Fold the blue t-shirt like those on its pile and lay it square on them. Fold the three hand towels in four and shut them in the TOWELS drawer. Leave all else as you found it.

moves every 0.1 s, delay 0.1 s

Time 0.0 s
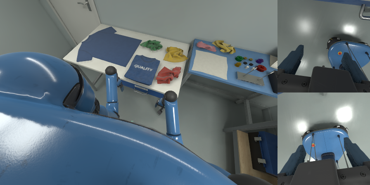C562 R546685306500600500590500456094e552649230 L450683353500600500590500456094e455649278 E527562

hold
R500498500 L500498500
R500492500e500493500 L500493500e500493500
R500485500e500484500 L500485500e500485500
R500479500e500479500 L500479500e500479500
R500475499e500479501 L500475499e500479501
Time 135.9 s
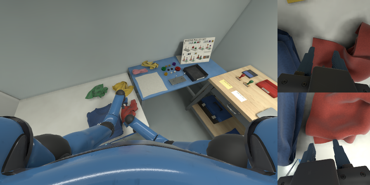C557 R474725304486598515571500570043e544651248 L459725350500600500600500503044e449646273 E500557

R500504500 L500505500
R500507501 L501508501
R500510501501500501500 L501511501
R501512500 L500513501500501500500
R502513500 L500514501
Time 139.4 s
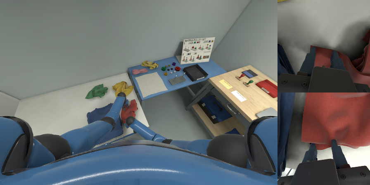C557 R474736306485598516571499570037e542651250 L459737351500600500600500501038e450643280 E500557

L499504499500500500497
R500504499499500500497
L500505499499500500497
R500504500499500500497
L499504499500500500497
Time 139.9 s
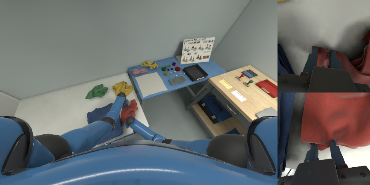C557 R474736306485598516572499570031e542651251 L459737352500600500600500501029e450643281 E500557

R500505500499499500497
L499504499499500500497
R500504499499500500497
L499504499500500500497
R500505499498500500497
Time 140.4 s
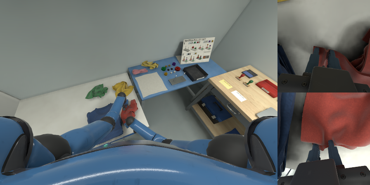C557 R474736306485598517571499570023e541651251 L459737352500600500600500501024e450643281 E500557

L500504499500500500497
R500505499499500500497
L499504499499500500497
R501504499499500500497
L499504499500500500497
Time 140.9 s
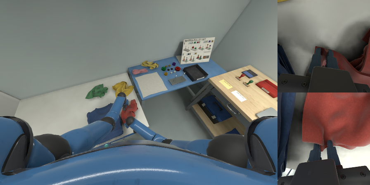C557 R474736306485598516572499570019e541651251 L459737352500600501600500501016e450643281 E500557

R501505499499500500497
L499504499499500500497
hold
hold
hold
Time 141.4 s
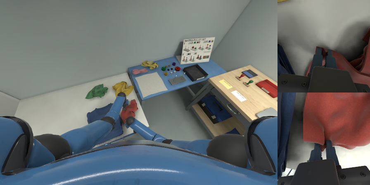C557 R474736306484597517572499570015e542651250 L459737352500600500600500501012e450643281 E500557

hold
hold
L499505499
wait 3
R501505499498499499493 L499505499500500500495
hold
hold
R501504500 L499504499
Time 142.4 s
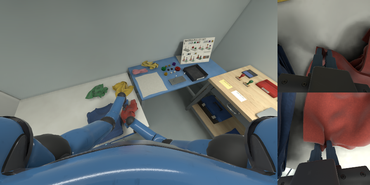C557 R474736306485598516571500570011e542651251 L460737352500600501600500501007e450643281 E500557

R502499500499500499496 L500500499499499501497
R502493500 L500495498499498500500
R502489501499500500497 L501491499500497500500
R502486501 L502489499500497500500
R502484501500500500497 L503487500500498500497
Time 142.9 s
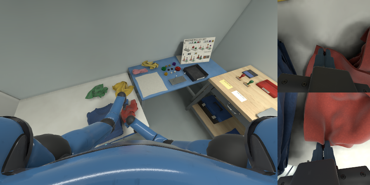C557 R475733305485598515571500570007e543651249 L460734350500600500600500504004e450644278 E500557

R503484501 L502486499500497500500
R503484501499499499500 L502486500500497500500
R503483501 L502486501500497500500
R503482502 L502484501500496500500
R504482502 L502483500500496500500
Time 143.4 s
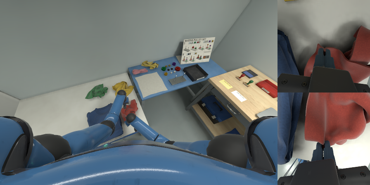C557 R476723306486598514571500570007e545651248 L461726351500600500600500509004e450645275 E500557

R506481502501499499500 L501482500500496500500
R507480503502499497500 L501481500500495500500
R508480503504499497500 L500480500501494500500
R509479504505498497500 L500479501503493499500
R512479505505498496500 L499478502504492499500
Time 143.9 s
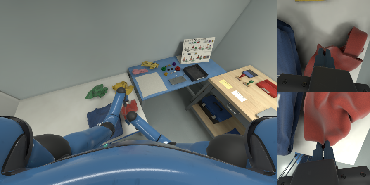C557 R480712308488598518570495571007e547652246 L462716351500600502598500518004e450646272 E500557

R513478505505498496500 L499477503503491499500
R514477506505498496500 L499475504503490499500
R516476507506498496500 L499475505504490500500
R517475506507498495500 L499474505505490500500
R518474506507498495500 L498473505505490499500
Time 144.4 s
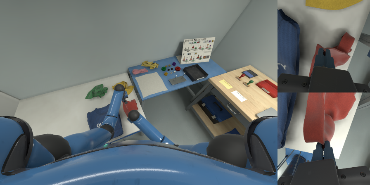C557 R488700311494596527566483573007e551652243 L461702353500600509594497535004e449647269 E500557

R517472507507498495500 L498472505505489499500
R517471508507498495500 L498471505505488499500
R515470509508497495500 L498470505507488497500
R514469512509496496500 L498470505509488496500
R513467515509495497500 L497470504509488495500
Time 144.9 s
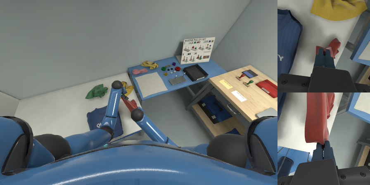C557 R497684315500592540561468573007e554652241 L460686356501598521584488553004e449648267 E500557

R512467516509495497500 L497469503510487495500
R511466519510495497500 L496469504511487495500
R511465521510496497500 L495469504511487495500
R510465522510496496500 L494469503511487494500
R510466522510495496500 L494469503511487494500
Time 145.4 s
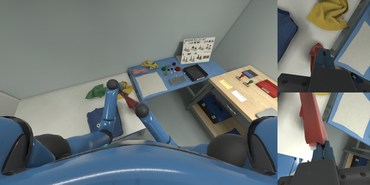C557 R503665326500583555552453571007e553652241 L458669358502591540567469567004e448649263 E500557

R509466521510495496500 L494469504511487495500
R509466521510495496500 L494468504511487495500
R509467520509495495500 L494468503511488495500
R509468520509495494500 L495468503511489494500
R508470520509495493500 L496468504511491494500
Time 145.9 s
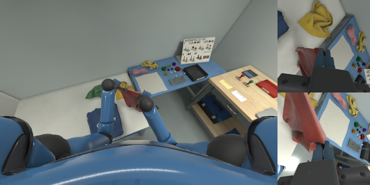C557 R508647338499573569541437566006e549652246 L455651359500581558547448572004e447650261 E500557

R507471520508495493500 L495468504511492494500
R507471519508495493500 L495468504511493493500
R507472518508495493500 L496469504511493493500
R506473518508495493500 L496470503510493494500
R506474517507496494500 L496471503510494495500
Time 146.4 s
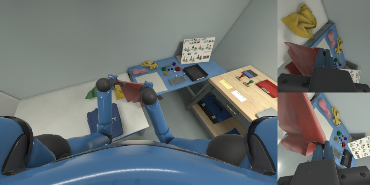C557 R511631348500562579526424560006e544651254 L454634361501568573529430565004e447650261 E500557

R505474516507496494500 L496472503510494495500
R505475515507496494500 L496472503509494495500
R505476514506497495500 L496473503508494495500
R504476513506498495500 L495474503508494496500
R504477511505498496500 L496476503507495497500
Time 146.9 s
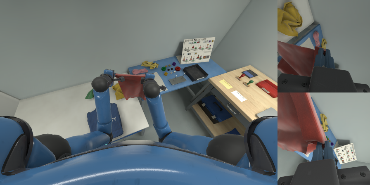C557 R512618357498552585513416552006e540649262 L453618362500555583515417554004e447649264 E500557

R504479510504499496500 L496477503505497497500
R504479510504500496500 L496478503505497497500
R504481509504500497500 L496480503505497498500
R504482508504500497500 L496481503504497498500
R504483508503500497500 L496482502504497498500
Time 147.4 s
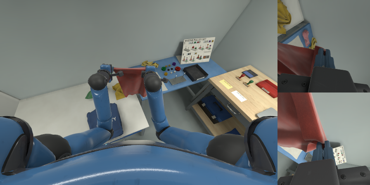C557 R513606362498546589506411546006e536646270 L453607364500547588508412547004e448647269 E500557

R504484507503500497500 L496483502504498499500
R504485506503500498500 L496484502503498499500
R504487506502501498500 L495485501503497499500
R504487506502501498500 L495486501503497499500
R504488505502501498500 L496488502503497499500
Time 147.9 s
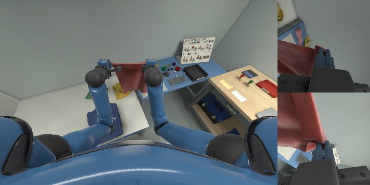C557 R513598366497542591502409542006e534643277 L452598364500541591503409541004e449645275 E500557

R504489505502501498500 L496488502502498499500
R504489505502501498500 L496488501502498499500
R504489505502501498500 L495489501502497499500
hold
L496498500
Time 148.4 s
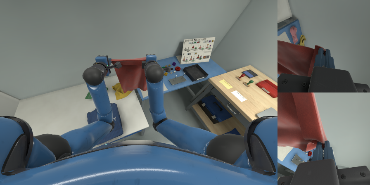C557 R513592368497539592498408539006e532640281 L452592365500538593499407538004e449643279 E500557

R504500500
hold
hold
hold
hold
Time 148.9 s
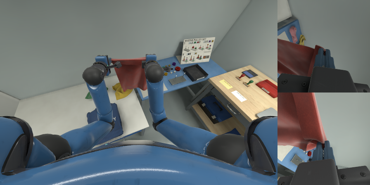C557 R513592368497539592498408539006e532640282 L452591365500538593499407538004e449643280 E500557

hold
hold
hold
hold
hold
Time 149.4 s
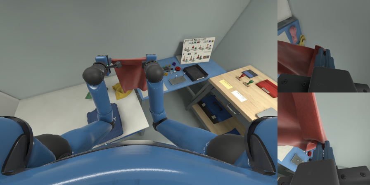C557 R513592368497539592498408539006e532640282 L452591365500538593499407538004e449643280 E500557

hold
hold
hold
hold
hold
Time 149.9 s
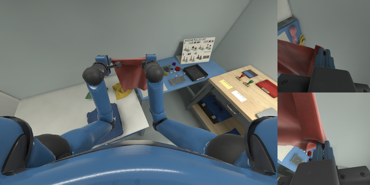C557 R513592368497539592498408539006e532640282 L452591365500538593499407538004e449643280 E500557

hold
hold
hold
hold
hold
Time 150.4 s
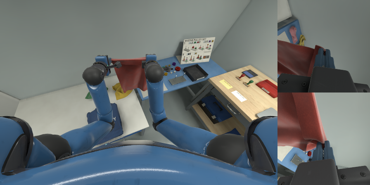C557 R513592368497539592498408539006e532640282 L452591365500538593499407538004e449643280 E500557

hold
R502500500 L498500500
R499500500 L500500500
R497500500 L502500500
R497500500 L503501501
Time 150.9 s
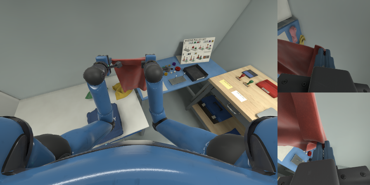C557 R512592368498539592498408539006e531640282 L453591365499538593499407538004e450643280 E500557

R498500500 L502501501
hold
R499500500501500500500
hold
L500500499501500500500
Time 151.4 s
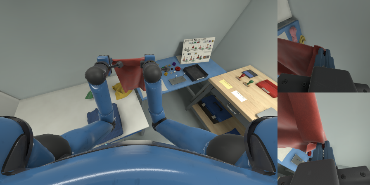C557 R511592368498539592499408539006e531640281 L454592365498538592500408538004e450643280 E500557

hold
hold
L500499500
hold
hold
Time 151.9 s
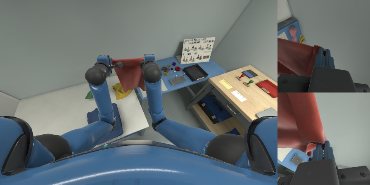C557 R511592368498539592499408539006e531640281 L454592365499538593500407538004e450643279 E500557

hold
hold
hold
hold
hold
B499501501
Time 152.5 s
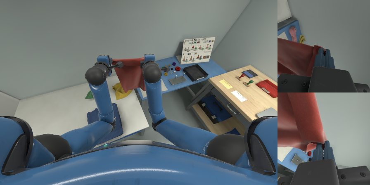C557 R511592368498539592499408539006e531640281 L454592365499538593500407538004e450643280 E500557

B498504502
B497508503
B496511504
B495514506
B494516508
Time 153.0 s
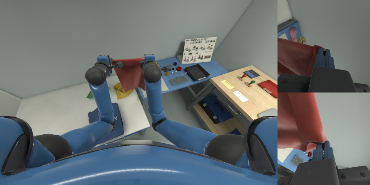C557 R511592368498539592499408539006e530640281 L454592365498538593500407538004e450643279 E500557

B493519509
B491522509
B490524510
B489526512
B489529513
